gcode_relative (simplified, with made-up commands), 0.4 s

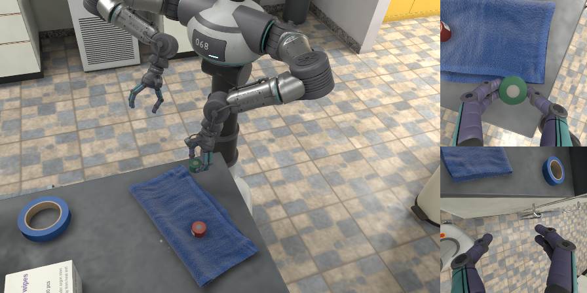R 336 -57 132, 58 -1 -82, 66 -58 47, 52, tips 0 -32 96, 8 31 97, -8 32 97. L 375 145 69, 32 -12 -94, -35 -94 0, 27, tips 0 19 96, 8 -20 96, -8 -19 96. Camera 912 513 792, -61 -34 -71, -54 84 6

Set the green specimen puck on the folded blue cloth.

T1 G91 G1 X0.0 Y0.0 Z0.0 A0.0 B0.0 C0.0 S52.3
T2 G91 G1 X74.6 Y14.1 Z-5.9 A0.0 B0.0 C0.3 S12.3
